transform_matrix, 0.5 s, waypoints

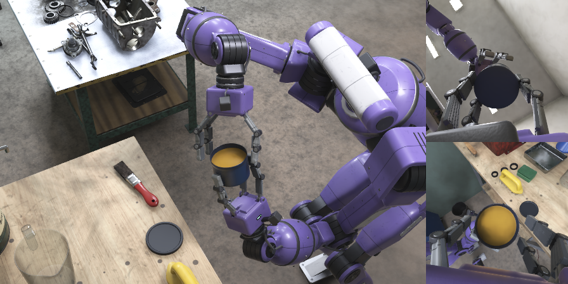R 530 4 220, 27 49 -83, 68 -71 -20, 110. L 533 17 185, 12 -42 90, 93 36 4, 83. Camera 992 798 1335, -30 -58 -76, -88 47 0
right matrix: 0.685 0.678 0.267 0.530 0.507 -0.707 0.493 0.004 0.523 -0.202 -0.828 0.220; gripper: 0.110
left matrix: 0.339 0.933 0.123 0.533 -0.833 0.358 -0.421 0.017 -0.437 0.040 0.899 0.185; gripper: 0.083

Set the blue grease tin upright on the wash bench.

right matrix: 0.685 0.677 0.267 0.530 0.507 -0.707 0.492 0.004 0.523 -0.202 -0.828 0.220; gripper: 0.074
left matrix: 0.339 0.933 0.120 0.532 -0.834 0.357 -0.421 0.017 -0.435 0.043 0.899 0.185; gripper: 0.073
